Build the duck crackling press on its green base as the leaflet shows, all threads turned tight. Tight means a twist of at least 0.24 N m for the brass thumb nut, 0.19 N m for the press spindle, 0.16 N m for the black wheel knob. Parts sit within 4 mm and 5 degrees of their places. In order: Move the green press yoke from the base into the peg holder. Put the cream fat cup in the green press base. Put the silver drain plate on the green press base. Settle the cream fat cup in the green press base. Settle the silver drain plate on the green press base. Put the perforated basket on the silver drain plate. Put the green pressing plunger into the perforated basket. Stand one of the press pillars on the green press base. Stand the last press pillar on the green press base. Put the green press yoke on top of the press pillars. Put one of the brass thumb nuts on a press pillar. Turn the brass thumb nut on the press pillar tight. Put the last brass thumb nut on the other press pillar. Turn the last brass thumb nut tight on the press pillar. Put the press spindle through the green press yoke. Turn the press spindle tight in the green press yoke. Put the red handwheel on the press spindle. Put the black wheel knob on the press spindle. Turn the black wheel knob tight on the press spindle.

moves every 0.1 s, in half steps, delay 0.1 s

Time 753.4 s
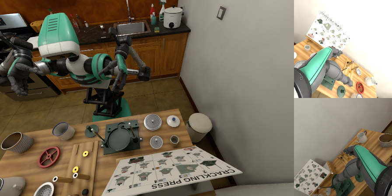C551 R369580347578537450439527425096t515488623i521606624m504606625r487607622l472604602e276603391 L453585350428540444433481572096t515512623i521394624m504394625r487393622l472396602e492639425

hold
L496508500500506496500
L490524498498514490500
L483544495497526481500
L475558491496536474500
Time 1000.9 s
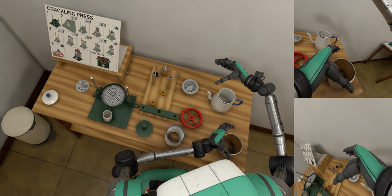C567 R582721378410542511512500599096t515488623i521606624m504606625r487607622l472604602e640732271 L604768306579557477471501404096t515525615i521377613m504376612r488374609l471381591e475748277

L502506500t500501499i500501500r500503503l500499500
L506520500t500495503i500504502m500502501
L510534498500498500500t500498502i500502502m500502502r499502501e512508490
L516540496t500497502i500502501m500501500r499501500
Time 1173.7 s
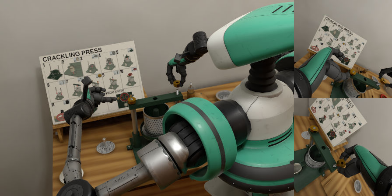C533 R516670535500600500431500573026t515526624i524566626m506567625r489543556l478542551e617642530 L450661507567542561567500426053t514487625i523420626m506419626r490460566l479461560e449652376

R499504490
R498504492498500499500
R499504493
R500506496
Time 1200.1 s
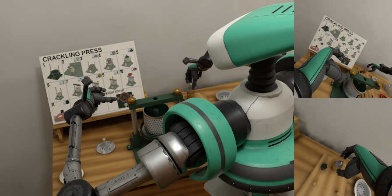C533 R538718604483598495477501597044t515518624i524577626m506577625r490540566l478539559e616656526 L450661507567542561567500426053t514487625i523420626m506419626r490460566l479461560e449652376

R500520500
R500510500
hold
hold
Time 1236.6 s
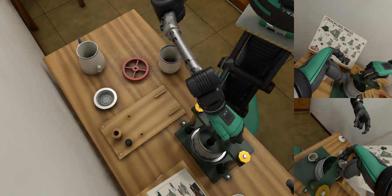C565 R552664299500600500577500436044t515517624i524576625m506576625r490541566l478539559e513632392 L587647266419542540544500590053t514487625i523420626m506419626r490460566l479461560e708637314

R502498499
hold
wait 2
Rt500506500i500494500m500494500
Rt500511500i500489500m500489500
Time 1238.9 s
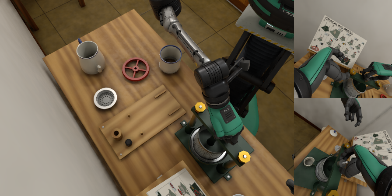C565 R552664299500600501550501413023t508527623i525562624m506566625r490542557l478542551e510631396 L587647266419542540544500590053t514487625i523420626m506419626r490460566l479461560e708638314

R497498497500526500500t514528491m500486494r500501499
R499498498500522500500
R500500500500494500500
Rt517528490
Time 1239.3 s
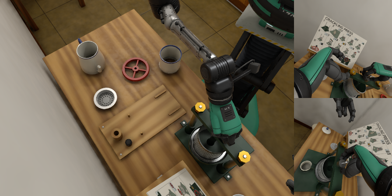C565 R552664299500600500535500406023t506527623i524563625m507566625r490543556l478542551e509631398 L587647266419542540544500590053t514487625i523420626m506419626r490460566l479461560e708638314

R500500500500494500500
hold
Rt517528490i498488496
Rt512519495i498492497m499491496
Rt503504499i499498499m500498499
Rt500499500i500501500m500501500
Rt500499500i500502500m500501500
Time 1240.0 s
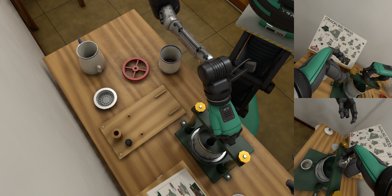C565 R552664299500600500542500409024t508526623i524564625m506567625r490543556l478542551e509631398 L586647266419542540544500590053t514487625i523420626m506419626r490460566l479461560e708638314

Rt501499500i500502500m500502500
Rt501498500i500503500m500502500
Rt503494500i500507500m500507500r500499502l500499501
Rt505492500i500509500m500507500r500497503l500500503
Rt505495501i499507501r500498506l500499504
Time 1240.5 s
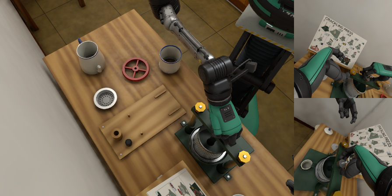C565 R552664299500600500541500409033t509522624i524568625m507570625r490543556l478542551e509631398 L587647266419542540544500590053t514487625i523420626m506419626r490460566l479461560e708638314

Rt504498501r500499504l501498506
hold
Rt502501500r500500502l500500502
Rr500500502l500500502
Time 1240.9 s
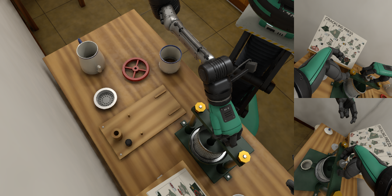C565 R552664299500600500541500409044t514517624i523575626m507576625r490541561l478540557e509631398 L587647266419542540544500590053t514487625i523420626m506419626r490460566l479461560e708638314

Rr500500502
Rr500500502
R500496500r500500502
R500482500r500500502
R503462500
R503434500r500500501
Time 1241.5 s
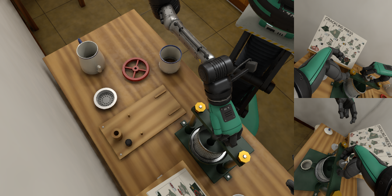C565 R552663299500600500541500409043t515518624i523575626m507576625r490540565l478540559e509631398 L587647266419542540544500590053t514487625i523420626m506419626r490460566l479461560e708638314

R495418504499504498500
R476434512496518498500
R453460525495536497500
R432478543493554495500
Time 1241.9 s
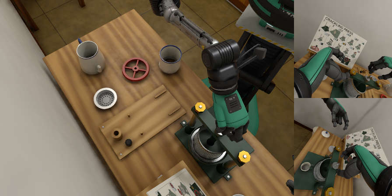C565 R550649300501600498536498407043t515518624i523575626m507576625r490540566l478540559e508625398 L587647266419542540544500590053t514487625i523420626m506419626r490460566l479461560e708638314

R422488556491566495500e465492585
R420506567491570495500e468496598
R425524576491570495500
R427540582491570495500
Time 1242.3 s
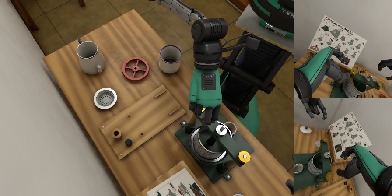C565 R535647310502600491493491401043t515518624i523575626m507576625r490540566l478540559e502624414 L586647266419542540544500590053t514487625i523420626m506419626r490460566l479461560e708638314

R430550585491572495500
R431558589491572495500
R432562591491570495500
R433566593491568495500
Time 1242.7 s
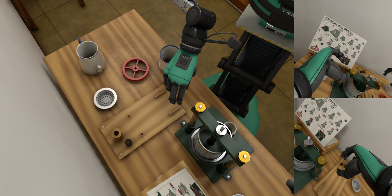C565 R520656327500598482444485418043t515518624i523575626m507576625r490540566l478540559e500627435 L587647266419542540544500590053t514487625i523420626m506419626r490460566l479461560e708638314

R436570590492570493500
R441572589492572493500
R444574587492572493500
R448576586491570495500
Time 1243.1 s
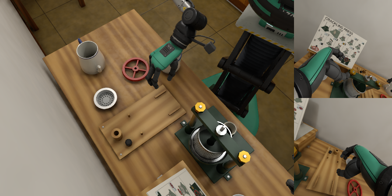C565 R507670346494597476411484457043t515518624i523575626m507576625r490540566l478540559e503627450 L587647266419542540544500590053t514487625i523420626m506419626r490460566l479461560e708638314

R451576583492572496500
R456576582493572495500e503508507
R460576578492572493500
R462576577491572495500
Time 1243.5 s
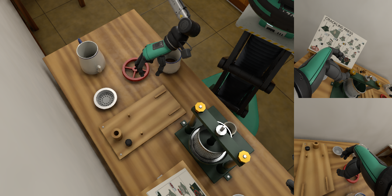C565 R497685363485595474401487506043t515518624i523575626m507576625r490540566l478540559e505629455 L587647266419542540544500590053t514487625i523420626m506419626r490460566l479461560e708638314

R465578577491572495500
R466580579491572495500
R468576578492570493500
R470568571492560493500
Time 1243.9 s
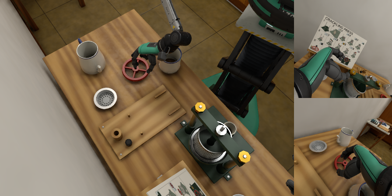C565 R489701379476594477417493555043t515518624i523575626m507576625r490540566l478540559e506632456 L587647266419542540544500590053t514487625i523420626m506419626r490460566l479461560e708638314

R475556559493548495500
R481540544496534498500
R487526528497522500500
R493512513499512498500
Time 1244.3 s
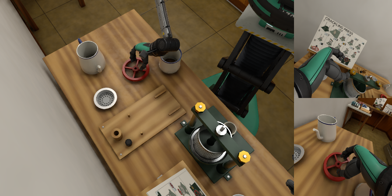C565 R484713392472594481442499581043t515518624i523575626m507576625r490540566l478540559e507634457 L587647266419542540544500590053t514487625i523420626m506419626r490460566l479461560e708638314

hold
hold
R500498500
Rt500498500i500503500m500498500
Rt500491501i498511501m499486492
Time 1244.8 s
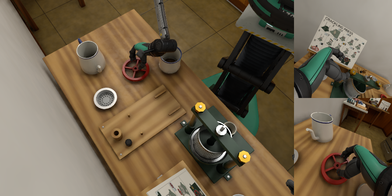C565 R483715394472594482446500584043t515518624i523575626m507576625r490540566l478540559e507635457 L587647266419542540544500590053t514487625i523420626m506419626r490460566l479461560e708638314

Rt500480501i495522500m498475477
Rt500475499i494523499m499471460
Rt500479498i494519497m501484462
Rm501493477
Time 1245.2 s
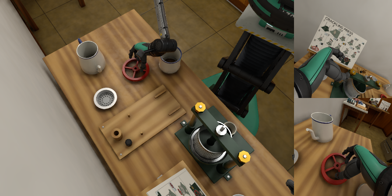C565 R483715394472594482446500584059t515500625i519597626m505550601r490540566l478540559e507634457 L587647266419542540544500590053t514487625i523420626m506419626r490460566l479461560e708638314

Rm501499489
Rm500499495
Rt500505501i500499500
R500508497t500511502i499494502
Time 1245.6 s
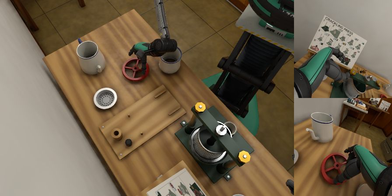C565 R483715394472594482446500584072t515488623i516606624m506543576r490540566l478540559e507634457 L587647266419542540544500590053t514487625i523420626m506419626r490460566l479461560e708638314

R499518493t500515501i499489501
R497528490t500513500i500485501
R494532489t500510500i500488500
R495528494t500510500i500489500
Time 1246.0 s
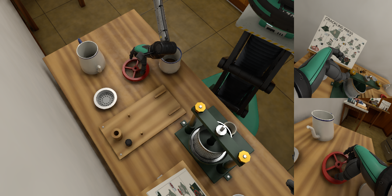C565 R482718392472594482446500584051t515503625i515594626m506543575r490540566l478540559e507637455 L587647266419542540544500590053t514487625i523420626m506419626r490460566l479461560e708638314

R495520497i500488500
R497510500t500505500i500489500
R500504500t500503500i500495500
Rt500503500i500497500
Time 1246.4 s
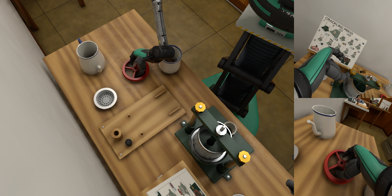C565 R481723391472594482446500584034t515513625i515579625m506543575r490540566l478540559e507639453 L587647266419542540544500590053t514487625i523420626m506419626r490460566l479461560e708638314

hold
Rt500503500
Rt500505499i500493499m500500499
Rt500502500i500497500m500501500
Rt500507500i500492500
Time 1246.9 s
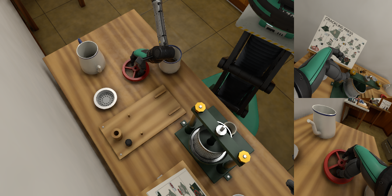C565 R481723391472594482446500584028t515517624i515575625m506543574r490540566l478540559e507640453 L587647266419542540544500590053t514487625i523420626m506419626r490460566l479461560e708638314

Rt500511500i500489500m500500501
Rt500511500i500488500
Rt500510500i499500500
Rt501507498i502492497m500500499r500500499
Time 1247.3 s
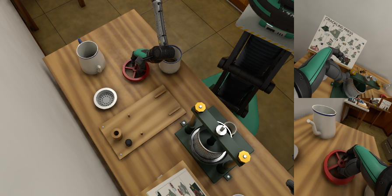C565 R481723391472594482446500584015t515525625i515567626m506543574r490540566l478540559e507639453 L587647266419542540544500590053t514487625i523420626m506419626r490460566l479461560e708638314

Rt502516494i503481493m500500497r500500497l501500498
Rt502523491i504472489
Ri504475491m500500497r500500497l501501497
Rt502526492i504475491m500500497r500500497
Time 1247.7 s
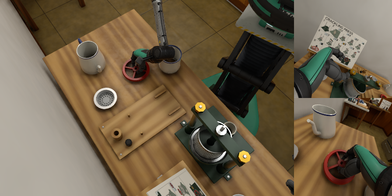C565 R481723391472594482446500584013t515526624i515565625m506543572r490540564l479540558e507640453 L586647266419542540544500590053t514487625i523420626m506419626r490460566l479461560e708638314

Rm500500497l500500498
Rm500500497r500500497l500500498
R500498500
R502480499m500500497r500501497l500501498
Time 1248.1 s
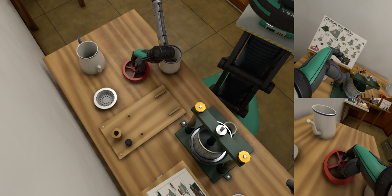C565 R481723391472594482446500584013t515527624i515565625m506543569r490540561l479540555e507640453 L587647266419542540544500590053t514487625i523420626m506419626r490460566l479461560e708638314

R504452499
R507426477500488500500t502525491i505475490m500500497r500501498l500501498
R513414446500472500500
R521410424500460500500m500501498r500501498l500501498e490478488
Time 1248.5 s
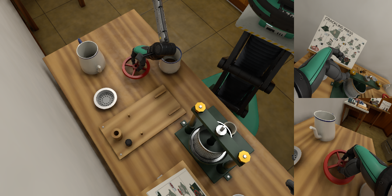C565 R482715390472594482444500583013t515527624i515565625m506543566r490541558l478541553e507636455 L586647266419542540544500590053t514487625i523420626m506419626r490460566l479461560e708638314

R524408419500454500500
R528410421500448500500
R534414421499446498500t506524492i500474490m500501499r499501500
R537416419497444500500
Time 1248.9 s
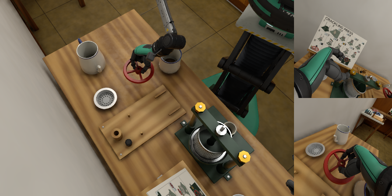C565 R487696373480594474420500560012t512528624i520565625m506544564r490542556l478542551e505632452 L587647266419542540544500590053t514487625i523420626m506419626r490460566l479461560e708638314

R539420415500442500500t508524492
R545424412500444500500
R548428410497446500500
R551430410497448500500t500525491i504475490e491496454
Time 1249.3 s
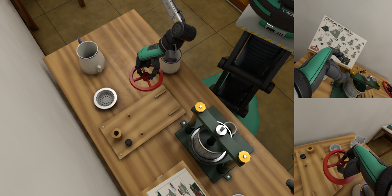C565 R495680355492594468403500524014t518527624i515565625m506545563r490543556l478542551e503631448 L587647266419542540544500590053t514487625i523420626m506419626r490460566l479461560e708638314

R552430412499452498500e490494444
R556428416500456500500e492494437
R557426418498460501500e496494431
R562426421497462500500
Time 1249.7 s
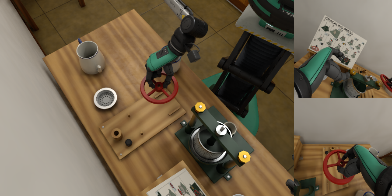C565 R507665337504594467401500489013t518527624i515565625m506545563r490543556l478542551e501630436 L586647266419542540544500590053t514487625i523420626m506419626r490460566l479461560e708638314

R566430423499464498500
R572436424499468498500
R578444424497470500500
R586460425497472500500t499525491e521486411
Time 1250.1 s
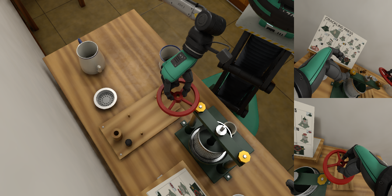C565 R521651320512594469407500464013t518527624i515565625m506545563r490543556l478542551e502629419 L586647266419542540544500590053t514487625i523420626m506419626r490460566l479461560e708637314

R590474424498474501500e526486412
R586490431500478500500e530494419
R574502442499484498500e531502434
R557510459499490498500e525504454
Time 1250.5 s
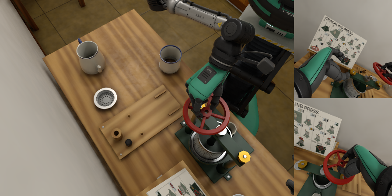C565 R539645305518594472415500447013t516527624i515565625m506545563r490543556l478542551e507627401 L587647266419542540544500590053t514487625i523420626m506419626r490460566l479461560e708638314

R539508471497492500500
R521506485
R509502495
hold
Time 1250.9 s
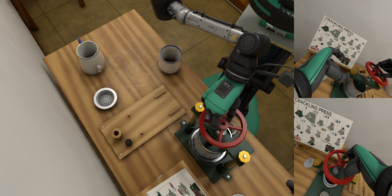C565 R548647298520594472418500442014t516527624i515565625m506545563r490543556l478542551e511628394 L587647266419542540544500590053t514487625i523420626m506419626r490460566l479461560e708638314

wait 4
R500498503
hold
hold
Rt500525491
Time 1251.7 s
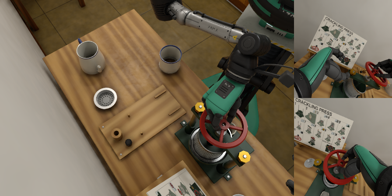C565 R548647298520594472418500442014t516527624i515565625m506545563r490543556l478542551e511628394 L587647266419542540544500590053t514487625i523420626m506419626r490460566l479461560e708638314

hold
hold
R501498502
R505500503500498500500
